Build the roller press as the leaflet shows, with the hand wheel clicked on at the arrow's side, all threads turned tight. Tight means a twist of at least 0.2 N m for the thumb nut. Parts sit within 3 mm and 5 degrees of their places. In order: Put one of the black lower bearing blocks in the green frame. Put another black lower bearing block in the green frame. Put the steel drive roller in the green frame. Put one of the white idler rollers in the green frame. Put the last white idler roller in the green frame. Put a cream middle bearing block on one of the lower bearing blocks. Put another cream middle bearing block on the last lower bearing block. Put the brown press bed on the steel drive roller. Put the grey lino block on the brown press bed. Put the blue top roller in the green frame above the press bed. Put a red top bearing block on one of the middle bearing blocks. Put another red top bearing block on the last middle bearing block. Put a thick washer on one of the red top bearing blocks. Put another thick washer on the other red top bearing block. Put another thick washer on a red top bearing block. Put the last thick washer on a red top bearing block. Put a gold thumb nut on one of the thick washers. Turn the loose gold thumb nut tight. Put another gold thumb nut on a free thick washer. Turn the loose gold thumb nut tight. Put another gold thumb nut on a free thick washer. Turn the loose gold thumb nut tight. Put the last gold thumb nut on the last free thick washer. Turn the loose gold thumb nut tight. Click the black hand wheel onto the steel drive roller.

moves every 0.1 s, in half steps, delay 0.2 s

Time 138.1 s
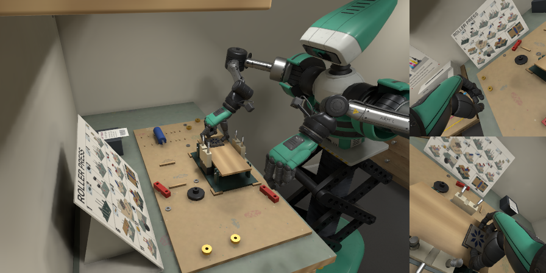C528 R510632484497600500405497470032t514516614i516579616m506545562r490543556l478542551e538575577 L547608388500600500594500535004t515462625i524444625m506443625r490460566l479461560e651573375

Rt499496502
R501510502t499495502
R501508502t500495501
R501506502i500503500
R499502503t502495500i500503500
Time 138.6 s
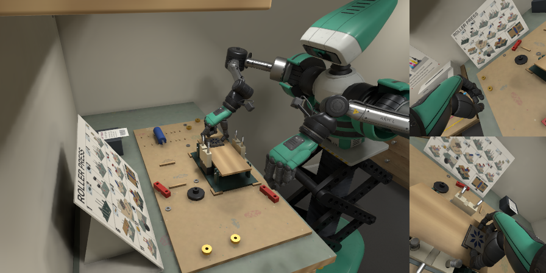C528 R510631484497600501405497470033t513515616i516579618m506545562r490543556l478542551e538575576 L547608388500600500594500535004t515462625i524444625m506443625r490460566l479461560e651573375

R501492502
R501478502t501497500i500502500
R500456500t501499500i500500499m500499503r500499502l500499501
R500430500i499501499m500498507r500496504l501497503
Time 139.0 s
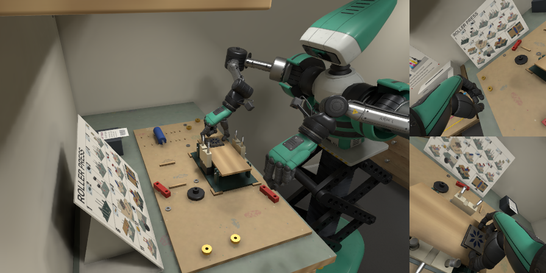C528 R510631484498600501405498470039t515510616i516582619m506545562r490543556l478542551e538575576 L546608388500600500594500535004t515462625i524444625m506443625r490460566l479461560e651573375

R500412500t500499500m500498507r500499505l500499504
R500402500t500499500i499502500m500499507r500499503l500499503e508460499
R502412499m500500505r500500506l500499506e509462496
R501432497i500501500m500500504e506472493
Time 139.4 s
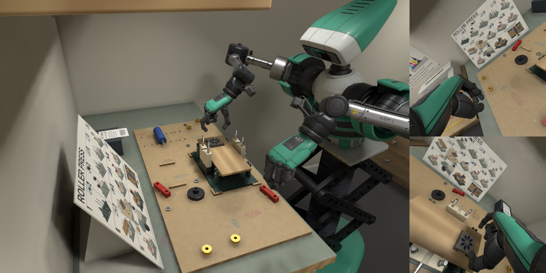C528 R510616484497600501405498470039t515510616i515583618m506543569r490541560l478540554e539571577 L546608388500600500594500535004t515462625i524444625m506443625r490460566l479461560e651573375

R500460500r500499505
R500484500500500500500r500500502l501500501
hold
hold
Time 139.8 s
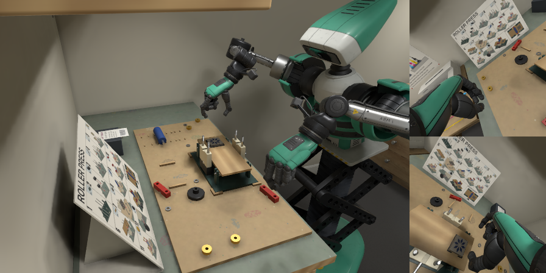C528 R510604484498600501405498470040t515509616i515584618m506543574r490540566l478539559e540565576 L546608388500600500594500535004t515462625i524444625m506443625r490460566l479461560e651573375

hold
Rt500499500i500501500m500500501
Rt501495504i502507505m500501512
Rt503488507i504514507m499514534
Rt499483506i506517506m499544547
Rt497486503i506513502m500558538
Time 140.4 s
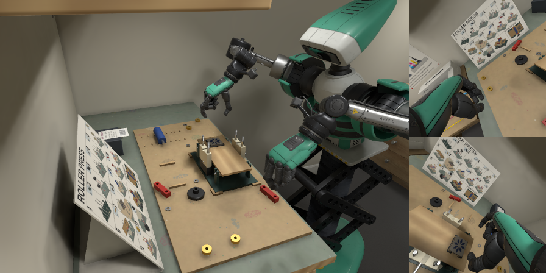C528 R510603484497600501405498470045t516506619i516589621m506543581r490540566l479539559e540565576 L546608388500600500594500535004t515462625i524444625m506443625r490460566l479461560e651573375

Rt501491501i505506500m501543519
Rt500495500i503502500m501524502
Rm501511499
hold
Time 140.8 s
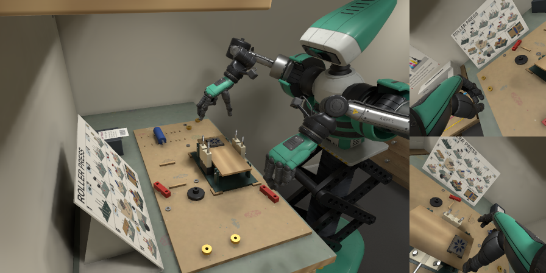C528 R510603484497600501405498470096t516489623i523605624m506598626r490540566l479539559e540565576 L546608388500600500594500535004t515462625i524444625m506443625r490460566l479461560e651573375

R489504509t499506501i500492501m500493500
R468516522t500511501i500488500m500488500
R445530539499500503500t500516501i500490500m500488500
R422540553t500513500i500495498m500489500
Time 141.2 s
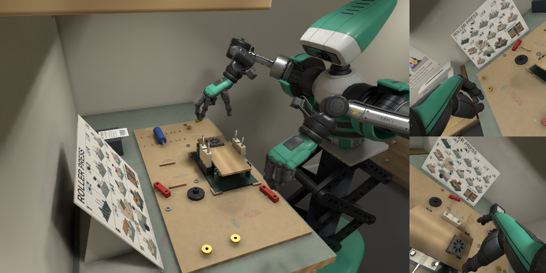C528 R509604484497600501405498470096t515489623i523603625m506604625r490540566l479539559e540565577 L546608388500600500594500535004t515462625i524444625m506443625r490460566l479461560e651573375

R409548563499498503500t500513500i500494499m500488500e514530544
R406550566499498503500t500513500i500489500m500488500
R408548565497498503500t500507500i500487500m500494500
R406550566t500504500i500495500m500495500
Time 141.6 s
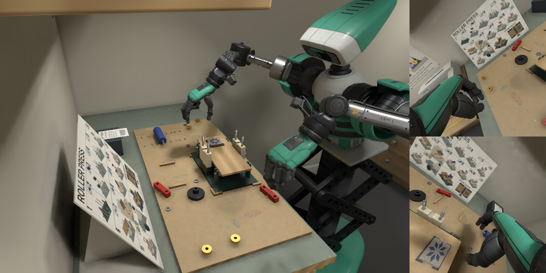C528 R492613496496600500405496469065t515508624i523589625m506586625r490540566l479539559e542571584 L546608388500600500594500535004t515462625i524444625m506443625r490460566l479461560e651573375

R406550566498500505500t500502500i500495500m500496500
R406550566t500503500i500499500m500497500
R406548564500498504500t500501500i500498500e498518501
R406548564t500502500i500499500m500498500e496514495
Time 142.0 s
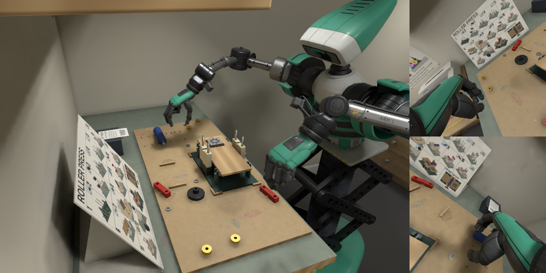C528 R475622507495600499405495468051t515514624i523580625m506579625r490540566l479539559e544577590 L546608388500600500594500535004t515462625i524444625m506443625r490460566l479461560e651573375

R418542557498498505500t499500500m500499500e495512493
R438534544t499500500e494512492
R461518525m500501500e494510492
hold
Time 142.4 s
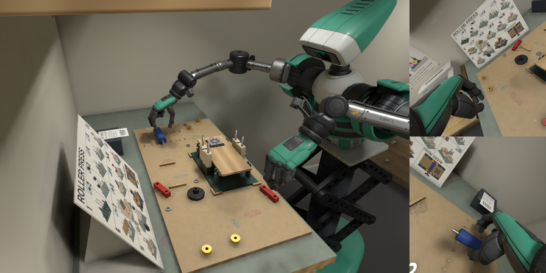C528 R456632520493600499406493467047t515516624i523578625m506577625r490540566l479539559e543581589 L546608388500600500594500535004t515462625i524444625m506443625r490460566l479461560e651574375

hold
Rt501500500
R500498500
R500506500
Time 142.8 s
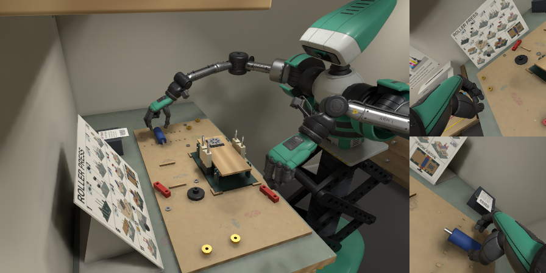C528 R451635524492600499406492467047t514516624i523578625m506578625r490540566l479539559e542582588 L546608388500600500594500535004t515462625i524444625m506443625r490460566l479461560e651573375

R502520499
R501530497498500501500
R499532498
R500528500
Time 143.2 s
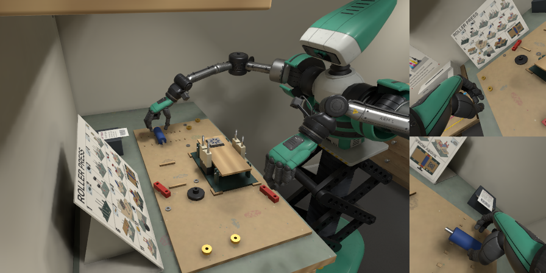C528 R451638523492600499406492467047t515516624i523578625m506578625r490540566l479539559e542583588 L546608388500600500594500535004t515462625i524444625m506443625r490460566l479461560e651573375

R502526499
R502522499t500506500i500495500m500494500
R500516500t500511500i500489500m500489500
Rt500512500i500488500m500488500
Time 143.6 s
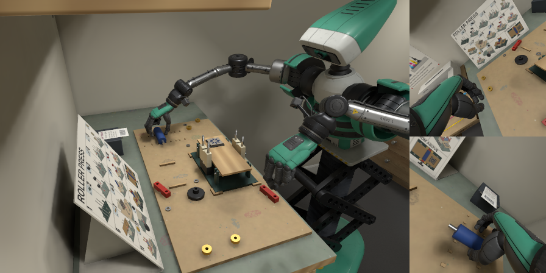C528 R451643523492600498406491467047t515516624i523578625m506578625r490540566l479539559e542585588 L546608388500600500594500535004t515462625i524444625m506443625r490460566l479461560e651573375

Rt500501500
Rt500505499i500501500m500501499r500500499
Rt501515496i499498498m500497497r500500497l500500498
Rt502526493i499494497m500493496
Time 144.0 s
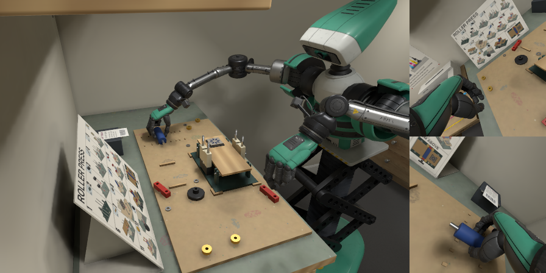C528 R451645523491600498406491467033t515520625i523568626m506568626r490540566l479539559e542586587 L546608388500600500594500535004t515462625i524444625m506443625r490460566l479461560e651573375

Rt502525493i499492498m500492497r500500497l501500497
R498500501t502525493i499488498m500488497r500500497
Ri499488497m499488496l501501497
Rr500500497
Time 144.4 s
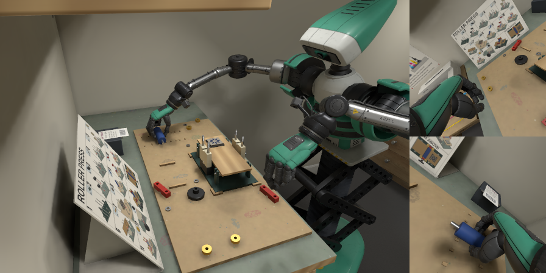C528 R451645523492600498406491467030t516523624i523569625m506569624r490540563l479539557e542586587 L546608388500600500594500535004t515462625i524444625m506443625r490460566l479461560e651573375

Rm499489496r500500497l500500498
R500500500i499490497l500500498
R500494500t502526492r500501497l500500498
R500482500
